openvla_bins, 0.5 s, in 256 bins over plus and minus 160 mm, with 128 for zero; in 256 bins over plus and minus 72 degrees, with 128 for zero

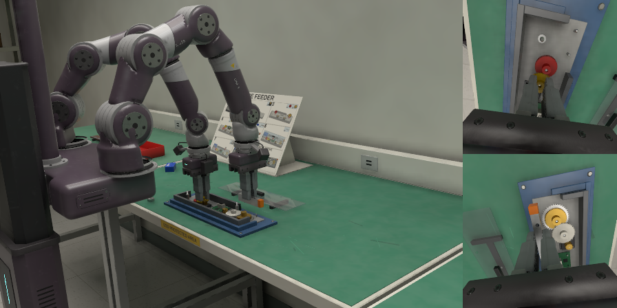R 50 111 1419, 6 97 24, -78 20 -59, 11. L -87 125 1533, 6 97 24, 78 -19 59, 13. Base. Camera 527, -6 -97 -24

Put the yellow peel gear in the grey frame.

128 128 128 128 128 128 0 128 129 128 128 128 128 75 128 128 128
